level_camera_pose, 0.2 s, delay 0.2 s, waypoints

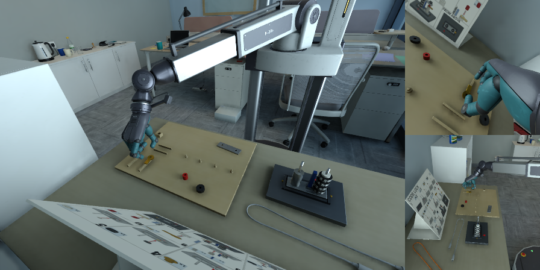R -202 396 453, 12 99 -4, -35 0 -93, 24, tips 16 19 106, 16 78 105, 6 36 86, -8 31 78, -18 32 70. Base. Camera 443, -3 59 81, 100 6 0
R449599363512599496465500407024t500500500i500500500m500500500r500500500l500500500 B500500500

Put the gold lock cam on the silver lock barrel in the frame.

R448601363511599496463500407024t500499500m500501501
